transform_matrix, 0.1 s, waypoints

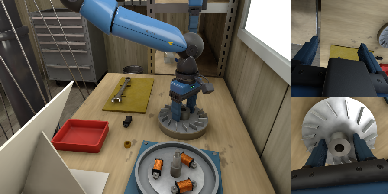R 593 -147 47, 0 0 -100, -66 -75 0, 60. L 617 165 254, 0 0 -100, 0 -100 0, 94. Base. Camera 562 -695 424, -15 85 -50, 99 16 -2
right matrix: 0.754 -0.656 -0.003 0.593 -0.656 -0.754 -0.002 -0.147 -0.001 0.004 -1.000 0.047; gripper: 0.060
left matrix: 1.000 0.000 0.000 0.617 0.000 -1.000 0.000 0.165 0.000 0.000 -1.000 0.254; gripper: 0.094
base: 0.000 0.000 0.000

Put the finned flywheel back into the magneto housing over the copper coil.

right matrix: 0.751 -0.661 -0.002 0.594 -0.661 -0.751 0.003 -0.147 -0.003 -0.001 -1.000 0.047; gripper: 0.020
left matrix: 1.000 0.000 0.000 0.616 0.000 -1.000 0.000 0.165 0.000 0.000 -1.000 0.254
base: 0.000 0.000 -0.001
